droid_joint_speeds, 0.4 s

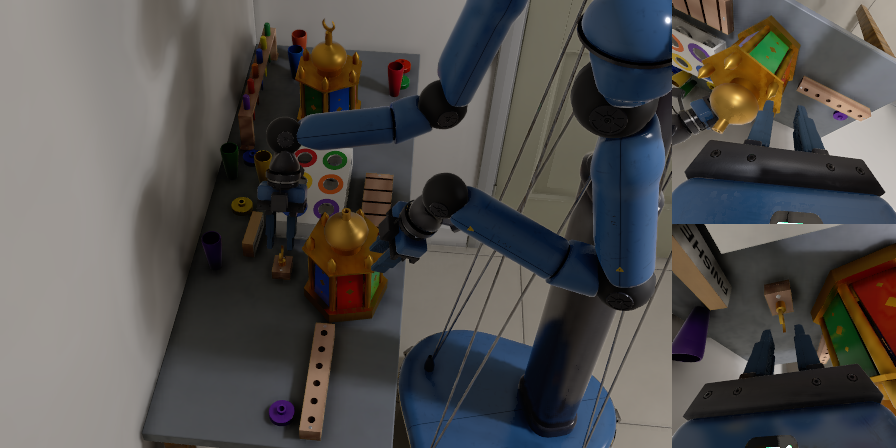R joints 1 10 79 29 -82 -78, 524 -119 90, 13 48 -87, -96 27 0, 30. L joints -30 -21 133 -1 -84 27, 354 58 214, 41 -23 -88, 10 97 -21, 30. Torso joints 815. Base. Camera 592 1054 1404, -11 -67 -73, -99 16 0

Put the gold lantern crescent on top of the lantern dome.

[0.00, 0.06, -0.37, 0.03, 0.27, -0.16, 0.68, 0.00, 0.00, 0.00, 0.00, 0.00, 0.00, 0.68, 0.000, 0.000, 0.000, 0.000]
